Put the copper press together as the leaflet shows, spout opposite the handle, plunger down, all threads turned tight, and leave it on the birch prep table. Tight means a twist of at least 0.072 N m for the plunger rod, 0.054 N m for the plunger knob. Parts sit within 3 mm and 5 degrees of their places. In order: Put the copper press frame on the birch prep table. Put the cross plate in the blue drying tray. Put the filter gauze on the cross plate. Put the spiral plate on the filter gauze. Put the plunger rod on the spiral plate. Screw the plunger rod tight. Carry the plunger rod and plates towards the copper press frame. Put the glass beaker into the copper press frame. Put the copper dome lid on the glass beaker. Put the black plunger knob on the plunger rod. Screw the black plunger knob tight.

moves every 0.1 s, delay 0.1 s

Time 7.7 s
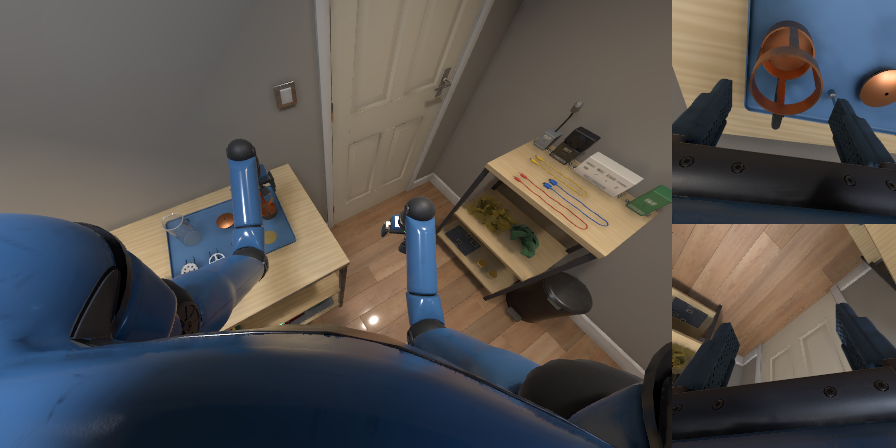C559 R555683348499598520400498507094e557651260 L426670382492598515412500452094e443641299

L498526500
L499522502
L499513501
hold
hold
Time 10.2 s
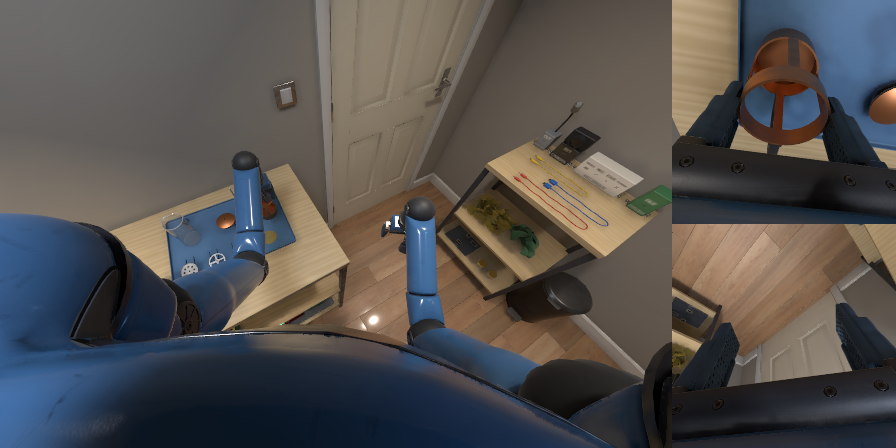C559 R555683348499598520400498507094e557651260 L425681382492599515412500452075e443642297

hold
L500483501505500501500
L500465502509500502500
L500450501510500502500
L499441501509500502500
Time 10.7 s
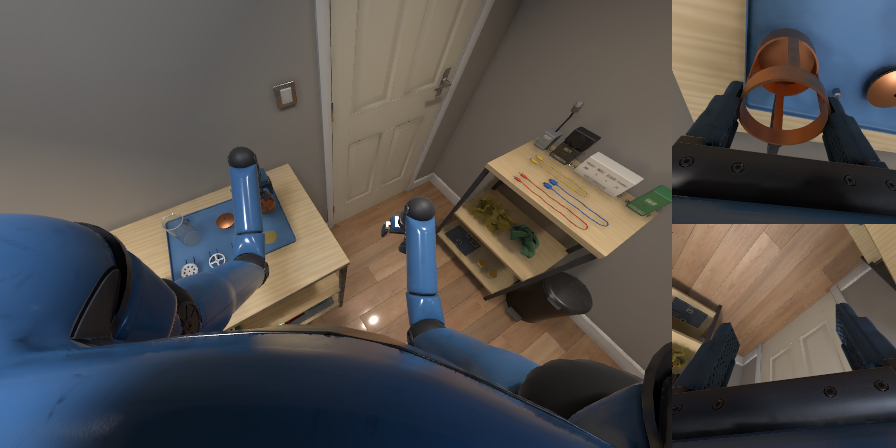C559 R555683348499598520400498507094e557651260 L425667383489596525412503452075e444643296

L490440498508502502500
L478444494508504503500
L464454488508506505500
L452465483507508507500
L444475479506510509500
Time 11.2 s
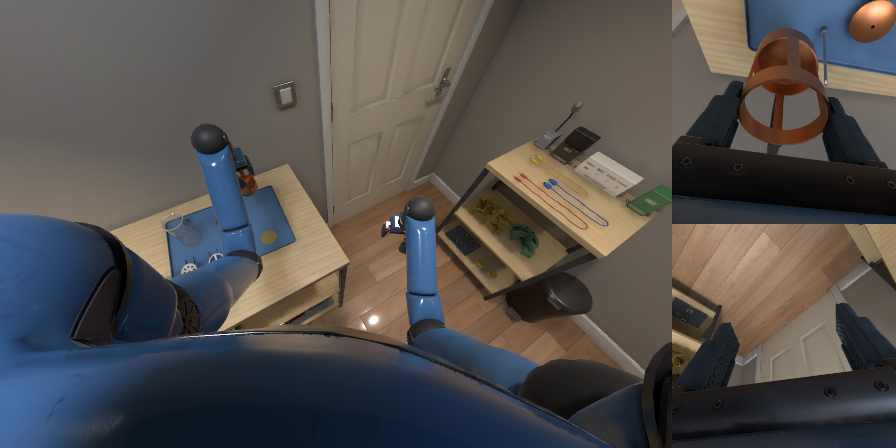C559 R555683348499598520400498507094e557651260 L411640378485590540408502461075e437641297

L442482477505510510500
L442488476501510510500
L442492476497510509500
L442497476496510508500
L442500475495510508500
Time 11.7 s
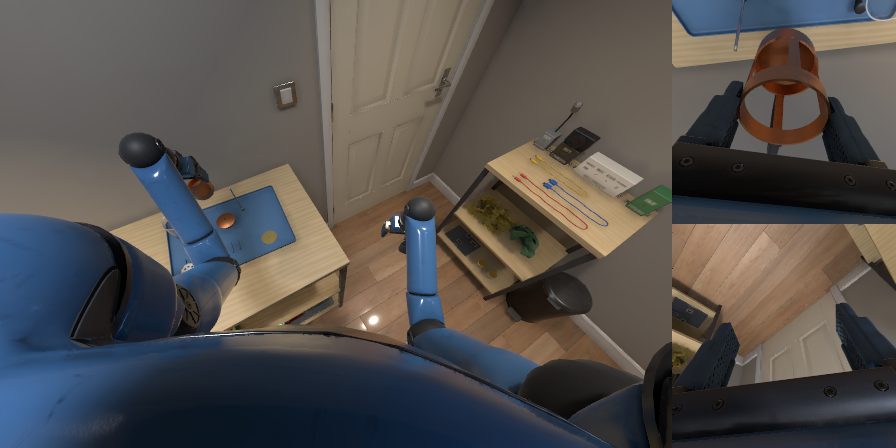C559 R555683348499598520400498507094e557651260 L379634364479587544403487481075e423640292

L442503474493509506500
L442506474492509504500
L443510474491510502500
L445513474490511500500
L447517475490511498500
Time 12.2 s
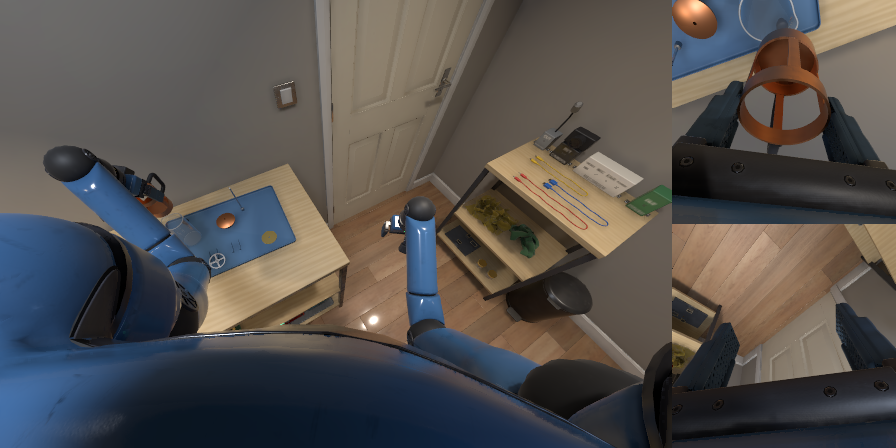C559 R555683348499598521400498507094e557651260 L347639349483593533402481503075e407633289

L448521475491510497500
L450526476492510496500
L453531478493509495500
L459538481494508495500
L467543484495507495500
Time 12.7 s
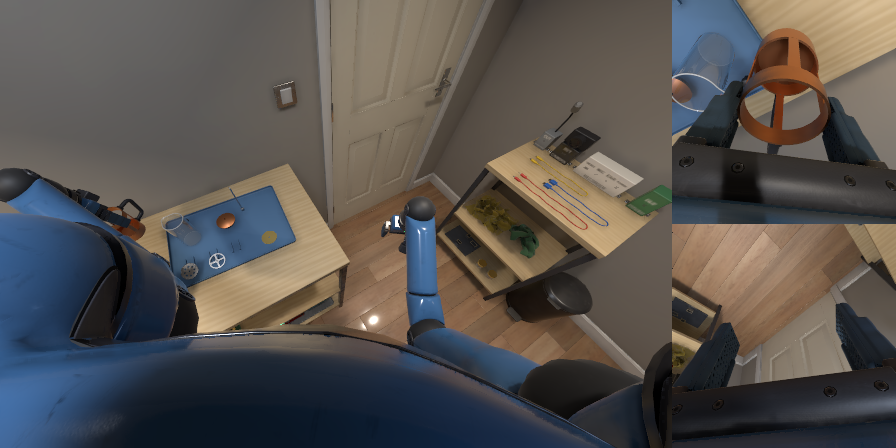C559 R555682348499598521400498507094e557651260 L321656336498598521403492524075e390621286

L479545489496505495500
L489543494497502496500
L497536498498501498500
L501527500
L501517501
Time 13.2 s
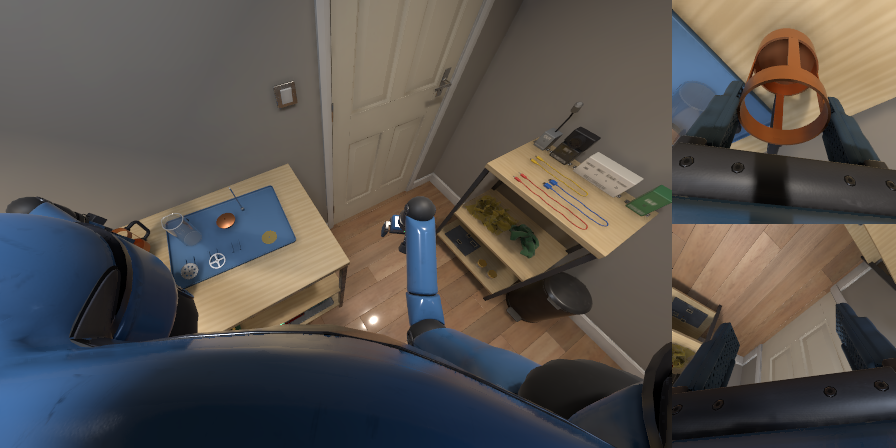C559 R555683348499598520400498507094e557651260 L315677332505598517404500529075e383613286

L501510500
L501506500
L501506500
L500504501
hold
